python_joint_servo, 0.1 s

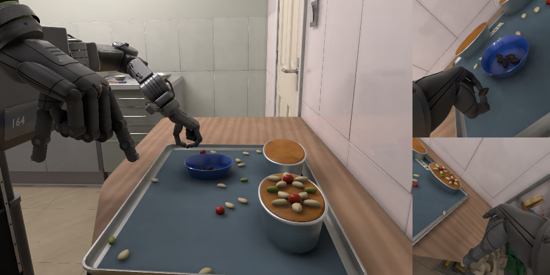R joints 116 87 -95 132 83 -76 39, 419 -309 1166, 0 0 -100, 99 13 0, 61, tips 12 -11 103, 13 89 104, 5 36 62, -8 33 55, -18 33 50. L joints 93 93 -118 144 34 -59 70, 368 303 971, 0 0 -100, -100 -5 0, 4, tips 15 -27 90, 16 -50 91, 5 -38 55, -8 -35 49, -18 -34 44. Torso joints 781. Base. Camera 607 -600 1273, -19 94 -28, 98 19 -2
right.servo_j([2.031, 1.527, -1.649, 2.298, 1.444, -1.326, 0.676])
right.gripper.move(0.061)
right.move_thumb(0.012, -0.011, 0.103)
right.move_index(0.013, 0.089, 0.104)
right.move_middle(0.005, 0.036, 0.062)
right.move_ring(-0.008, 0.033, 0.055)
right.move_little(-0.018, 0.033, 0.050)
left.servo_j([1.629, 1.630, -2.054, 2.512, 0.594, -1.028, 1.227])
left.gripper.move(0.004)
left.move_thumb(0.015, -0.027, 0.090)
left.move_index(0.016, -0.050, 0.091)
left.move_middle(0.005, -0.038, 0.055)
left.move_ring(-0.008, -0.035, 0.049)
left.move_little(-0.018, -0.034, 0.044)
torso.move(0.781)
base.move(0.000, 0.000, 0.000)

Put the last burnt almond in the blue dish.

right.servo_j([2.031, 1.527, -1.650, 2.296, 1.443, -1.325, 0.675])
right.move_thumb(0.012, -0.010, 0.104)
right.move_little(-0.018, 0.033, 0.049)
left.servo_j([1.642, 1.505, -2.032, 2.508, 0.607, -1.123, 1.350])
left.gripper.move(0.000)
left.move_thumb(0.015, -0.030, 0.089)
left.move_index(0.016, -0.047, 0.090)
left.move_middle(0.005, -0.038, 0.054)
